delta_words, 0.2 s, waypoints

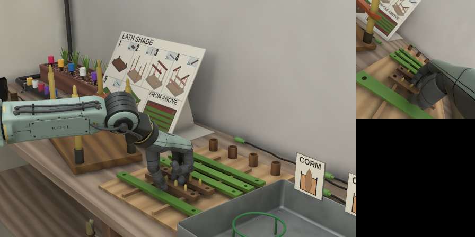R -23 547 1115, 9 99 8, 73 -12 67, 25, tips 19 34 149, 31 78 150, 8 78 149, -13 48 79. Base. Camera 585, 0 33 94, 100 1 0

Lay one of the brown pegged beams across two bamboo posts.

R down 2 near 1 open 1t500500499i500500500m500500500r500500501 B500500500
